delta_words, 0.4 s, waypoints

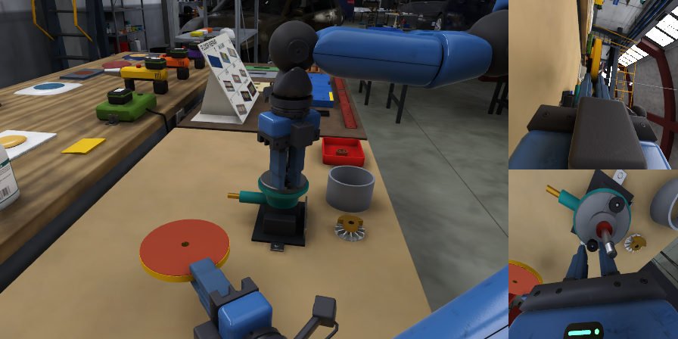R 61 295 558, 0 100 0, 86 0 51, 24. L -60 321 342, -51 0 86, 0 -100 0, 10. Base. Camera 416, 1 44 90, 100 -1 0

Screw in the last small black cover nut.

R left 3 cw 14 close 12 L right 0 tipaway 0 close 10 B500500500
